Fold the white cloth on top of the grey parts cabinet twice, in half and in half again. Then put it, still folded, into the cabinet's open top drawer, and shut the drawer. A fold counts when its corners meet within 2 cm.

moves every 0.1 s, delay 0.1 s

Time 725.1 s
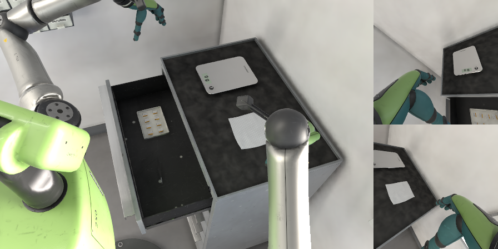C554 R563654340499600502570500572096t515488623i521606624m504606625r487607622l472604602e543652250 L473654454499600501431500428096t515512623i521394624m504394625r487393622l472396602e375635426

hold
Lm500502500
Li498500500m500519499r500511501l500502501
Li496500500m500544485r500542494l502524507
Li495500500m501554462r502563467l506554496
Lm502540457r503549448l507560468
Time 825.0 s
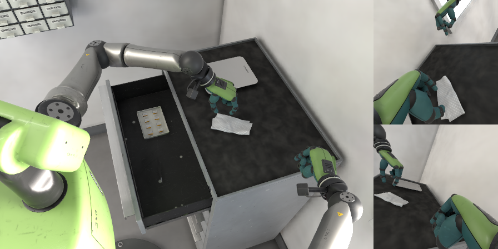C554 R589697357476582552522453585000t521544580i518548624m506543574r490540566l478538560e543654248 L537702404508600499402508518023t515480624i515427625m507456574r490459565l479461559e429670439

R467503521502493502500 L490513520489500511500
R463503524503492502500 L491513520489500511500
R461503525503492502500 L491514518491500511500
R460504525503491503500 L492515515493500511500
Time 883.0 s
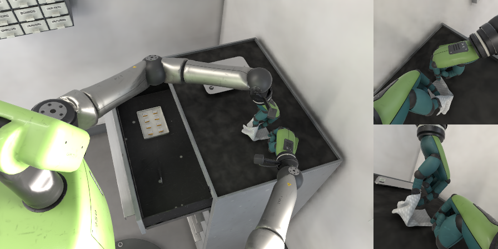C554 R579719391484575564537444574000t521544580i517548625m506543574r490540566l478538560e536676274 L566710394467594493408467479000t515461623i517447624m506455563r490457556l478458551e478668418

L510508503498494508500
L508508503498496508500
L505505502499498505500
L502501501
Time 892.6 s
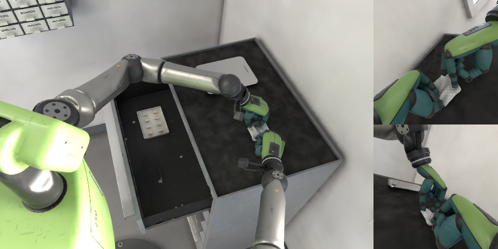C554 R567719388484575564537444574000t521544580i517549625m506543574r490540566l478538560e539675262 L566718402504600501400504497005t515468624i516439625m506456575r490460566l478461559e458676429

hold
Li501497500
hold
hold
Ri500499500 Li501497500
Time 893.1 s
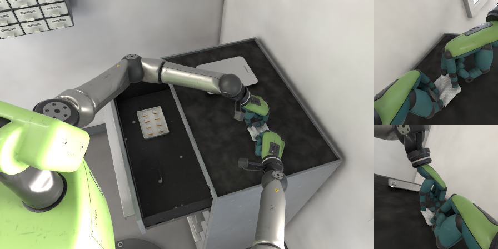C554 R567719388484575564537444574000t521544580i517548625m506543574r490540566l478538560e539675263 L566719403504600501400504496006t515468624i517438625m506456575r490460566l478461559e458676429

hold
Li501497500
Li501496501
Li501496501
Li501495501
Ri500498499 Li501496501
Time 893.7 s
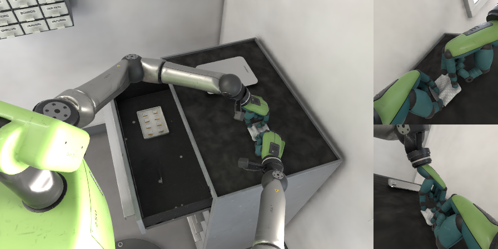C554 R567719388484575564537444574000t521544580i517549625m506543574r490540566l478538560e539675263 L566719403504600501400504496007t515468624i519435624m506456575r490460566l478461559e458676429

Li501496501
Li502496501
Ri500497499
Ri501496499 L499503500500500500500
L498503500500500496500i500496501
Ri500497499 L498502500501500493500
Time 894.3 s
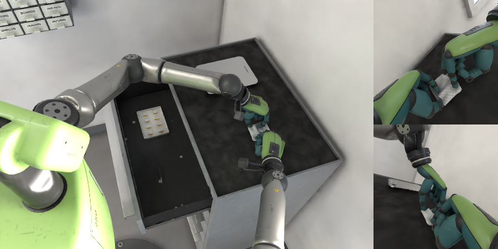C554 R567719388484575564537444574000t521544580i517548625m506543574r490540566l478538560e539675263 L566719403504600501400504496008t515468624i521433625m506456575r490460566l478461559e458676429

Ri500498499 Li500496500
L499502501500500498500
Li500497500
Li500496500
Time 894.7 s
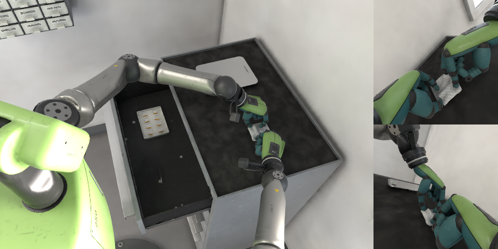C554 R567719388484575565537444574000t521544580i517546624m506543574r490540566l478538560e539675263 L566718403511599502401511496010t515468624i521429625m506456575r490460566l478461559e455677430

Li500496500
Ri500499500 Li500496500
Li500496500
Ri500501500 Li500496500
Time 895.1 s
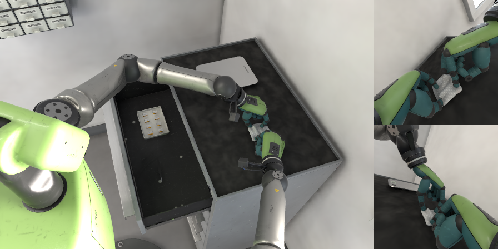C554 R567719388484575565537444574000t521544580i518546624m506543574r490540566l478538560e539675263 L566718403511599502401511496012t515467624i521424625m506456575r490460566l478461559e454677430

Ri500501500 Li500497500
hold
Ri500499500
Ri500498499
Ri500499500
hold
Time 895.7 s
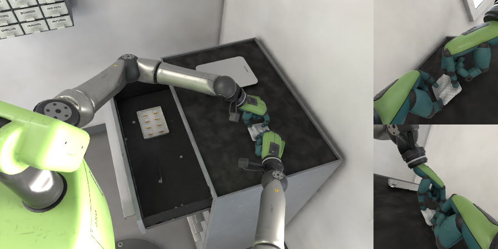C554 R567719388484575564537444574000t521544580i517548624m506543574r490540566l478538560e539675262 L566718403511599502401511496014t515467624i521420625m506456575r490460566l478461559e454677430

hold
hold
L499497502499499496500
L499492503498498492500
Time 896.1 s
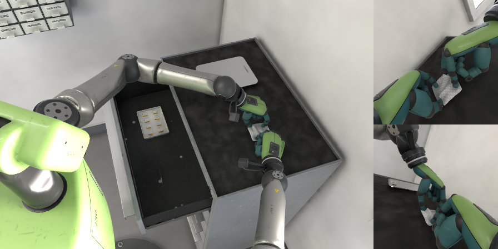C554 R567719388484575564537444574000t521544580i517548624m506543574r490540566l478538560e539675262 L566718403512599501401512496014t515468624i521420625m506456575r490460566l478461559e454677430

L499487502499497488500
L499485499499496485500
L500486497499496484500
L501488495500496485500e488507501
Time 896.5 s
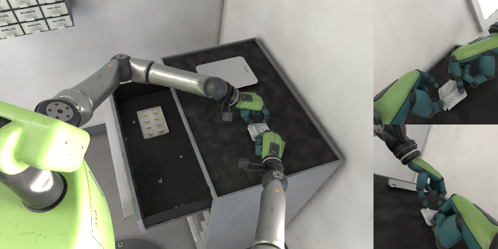C554 R567719388484575564537444574000t521544580i517547624m506543574r490540566l478538560e539675262 L566712403531595501405531491015t515469624i521420625m506457575r490460566l478461559e448679432

Ri500501500 L501492497500497490500
L501497499
hold
hold
